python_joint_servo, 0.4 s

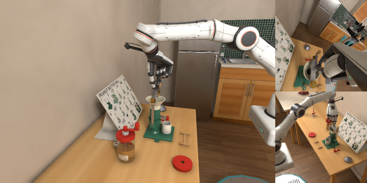R joints -18 50 43 -86 143 69, 704 89 294, 0 -1 -100, -37 -93 1, 7, tips 22 47 177, 23 85 179, 9 65 89, -14 61 79, -31 60 72. Torso joints 545. Base. Camera 545 945 568, 28 -90 -34, -96 -29 -1
arm.servo_j([-0.318, 0.868, 0.746, -1.507, 2.502, 1.200])
arm.gripper.move(0.007)
arm.move_thumb(0.022, 0.047, 0.177)
arm.move_index(0.023, 0.085, 0.179)
arm.move_middle(0.009, 0.065, 0.089)
arm.move_ring(-0.014, 0.061, 0.079)
arm.move_little(-0.031, 0.060, 0.072)
torso.move(0.545)
base.move(0.000, 0.000, 0.000)

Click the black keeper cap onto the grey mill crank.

arm.servo_j([-0.316, 0.869, 0.755, -1.489, 2.482, 1.219])
arm.gripper.move(0.000)
arm.move_thumb(0.023, 0.057, 0.175)
arm.move_index(0.024, 0.075, 0.176)
arm.move_ring(-0.015, 0.061, 0.079)
arm.move_little(-0.030, 0.059, 0.072)
